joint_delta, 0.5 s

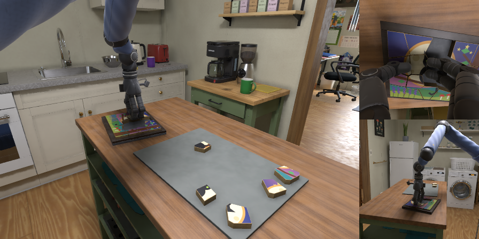R joints 124 -9 -124 93 -49 32 -67, 689 239 29, 0 -2 -100, -16 -99 2, 31, tips 0 -29 158, 15 25 160, -15 25 161. Torso joints 582. Base. Camera 259 -584 403, 60 70 -39, 76 -65 0

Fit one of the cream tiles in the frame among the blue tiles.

R500500500500500500500509t500495501i500504500m500504500 B500500500
